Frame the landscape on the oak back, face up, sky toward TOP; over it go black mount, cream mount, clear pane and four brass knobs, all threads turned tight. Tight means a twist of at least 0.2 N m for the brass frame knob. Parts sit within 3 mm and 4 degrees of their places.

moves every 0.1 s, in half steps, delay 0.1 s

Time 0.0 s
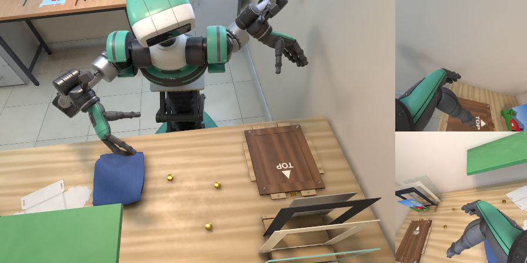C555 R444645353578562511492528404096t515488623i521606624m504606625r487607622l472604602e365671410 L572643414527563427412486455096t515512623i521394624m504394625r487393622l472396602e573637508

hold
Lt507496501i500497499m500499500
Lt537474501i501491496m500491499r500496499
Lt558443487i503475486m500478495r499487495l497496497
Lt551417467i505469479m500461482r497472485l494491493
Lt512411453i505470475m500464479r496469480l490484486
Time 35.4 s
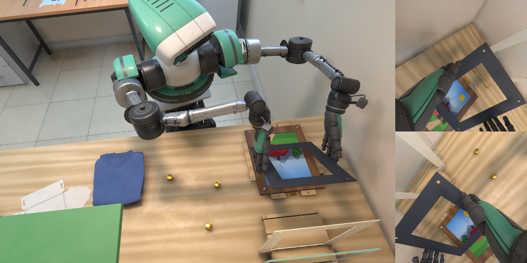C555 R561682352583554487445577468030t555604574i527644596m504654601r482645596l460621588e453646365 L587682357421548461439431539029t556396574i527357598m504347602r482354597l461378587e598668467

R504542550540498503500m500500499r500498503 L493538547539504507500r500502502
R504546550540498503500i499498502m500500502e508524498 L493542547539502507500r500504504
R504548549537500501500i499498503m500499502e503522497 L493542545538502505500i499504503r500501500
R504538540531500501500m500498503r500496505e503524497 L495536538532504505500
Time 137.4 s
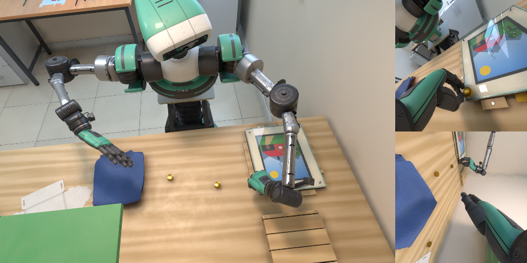C555 R407682344493564424599499490030t555604574i527644597m505653602r482645597l460623585e346664452 L545720336497600500538501408002t513456620i520432626m506446622r490459557l479459552e567662392

L531502507501500494500t502513503i502505498m500488503r500501506l500501503
Lt502522504i503497498m500482503r500501505l501502507
L529502507501500496500t503523504i504496499l500501505
L527500508501500496500t503518502m501491501r500500502l500501504
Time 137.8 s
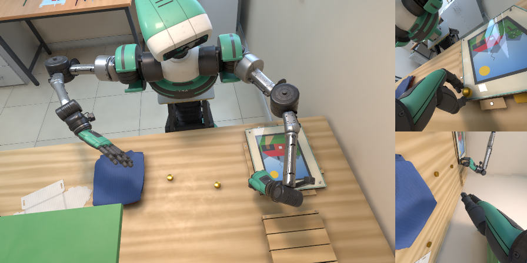C555 R408682343493564424599499490030t555604574i527644597m505653602r482645597l460623585e346664451 L546720336498600499539500408024t514470623i518428625m506434625r491460562l479461556e567662392

L523500509501500496500t501507501i507500500r500500502
L523500509503500495500t500501500l500500502
L523500509503494495500t500497500i508502499r499500502
L523500509503466495500i508504499r499500502e523492517
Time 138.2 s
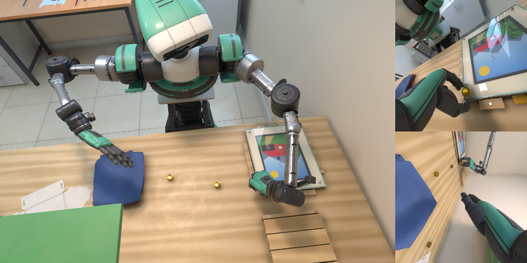C555 R408682343493564424599499490030t555604574i527644597m505653602r482645597l460623585e346664451 L546720336498600499542500409039t515481624i518425625m506428625r491460564l478461559e568662392

L521500511501432498500i508504499e550494535
L521500511501412498500i507505499r500500501e566498552
L517502510502404500500i506507499e573500564
L510502506500402500500i505509499e572494575
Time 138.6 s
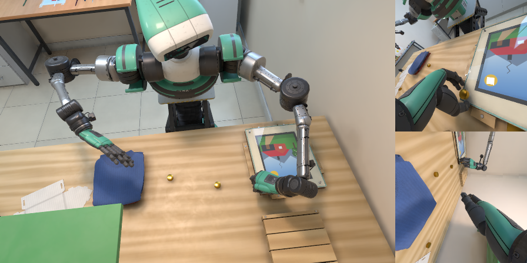C555 R408682344493564423600499490030t555604574i527644597m505653602r482645597l460623585e346664451 L549720337500600499581500441038t515479624i525423625m507428625r490460566l478461560e576661399

L505502505500400500500t502498500i501503500e569496582
L503500505500398500500t507493499i496500500m500503499r500500499l501500499
L502500508500398500500t509490499i495500500m499504499r500500497l501500497
L500500510500398502500t513500501i497500500m500499500r500500501l501500500e546492586
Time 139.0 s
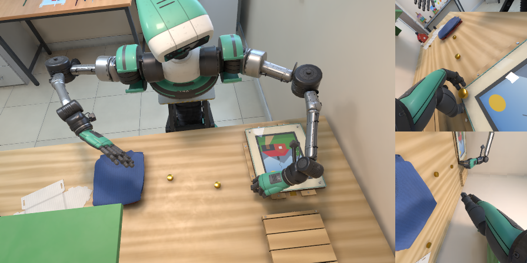C555 R408682343493564424599499490030t555604574i527644597m505653602r482645597l460623585e346664451 L549721336501600499600499509033t501477622i526427625m507429625r490460565l479461559e590661414

L497498513500398502500t517503503r500500501l500500501e536486578
L497502513500404502500t517507503i500500501m500497501e526492566
L497504505499412502500t512506502e518494549
L500504500500420500500t509504501
